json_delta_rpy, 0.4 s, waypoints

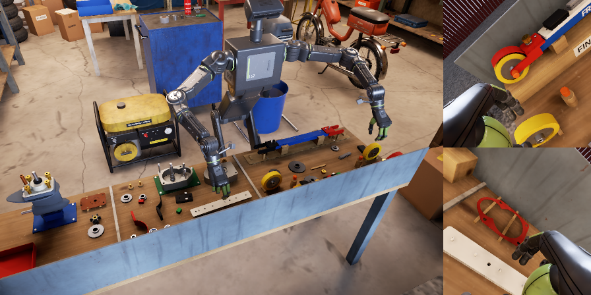R 577 -407 66, 0 0 -100, 100 4 0, 52, tips 15 13 124, 23 80 125, 6 80 125, -10 40 66, -22 39 60. L 572 432 147, 0 0 -100, -100 5 0, 39, tips 15 -20 125, 24 -74 126, 6 -74 126, -10 -40 66, -22 -39 59. Base. Camera 1438 -772 1089, -71 30 -64, 37 93 1

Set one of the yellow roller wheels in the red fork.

{"right": {"position": {"x": 18.4, "y": -6.6, "z": -51.5}, "rotation": {"roll": -0.4, "pitch": -0.5, "yaw": 0.0}, "thumb": {"thumb_x": 0.0, "thumb_y": -0.3, "thumb_z": 0.0}, "index": {"index_x": 0.0, "index_y": 0.2, "index_z": 0.0}, "middle": {"middle_x": 0.0, "middle_y": 0.2, "middle_z": 0.0}, "ring": {"ring_x": 0.0, "ring_y": 0.0, "ring_z": 0.2}, "little": {"little_x": 0.2, "little_y": 0.0, "little_z": 0.1}}, "left": {"position": {"x": 1.6, "y": 0.2, "z": -4.9}, "rotation": {"roll": 0.1, "pitch": -0.2, "yaw": 1.2}, "grip": 0.41, "thumb": {"thumb_x": -0.1, "thumb_y": 0.7, "thumb_z": 0.2}, "index": {"index_x": 0.1, "index_y": -0.2, "index_z": 0.0}, "middle": {"middle_x": 0.0, "middle_y": -0.2, "middle_z": 0.1}, "ring": {"ring_x": -0.1, "ring_y": -0.3, "ring_z": -0.7}, "little": {"little_x": 0.3, "little_y": 0.0, "little_z": 0.0}}, "base": {"forward": 0.0, "left": -0.2, "turn_left": 0.0}}
